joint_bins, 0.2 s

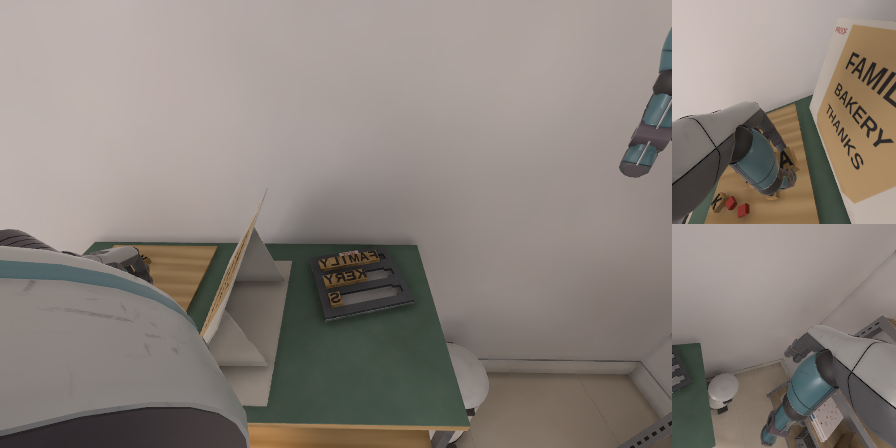R joints 118 20 -63 111 70 -113 81, 597 77 1373, 0 0 -100, 100 0 0, 119, tips 21 -14 152, 30 130 154, 6 130 155. L joints -44 15 73 142 47 -71 40, 132 647 983, 10 -3 -99, -49 -87 -2, 20, tips 21 -29 153, 23 -84 155, 9 -55 80. Torso joints 508. Base. Camera 154 66 1492, 53 60 -60, 75 -66 0

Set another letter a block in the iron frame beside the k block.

128 128 128 128 128 128 128 255 128 128 128 128 128 128 128 128 128 135 150 143 120 149 119 140 11 128 129 128 128 127 129 128 127 127 128 128 128 128
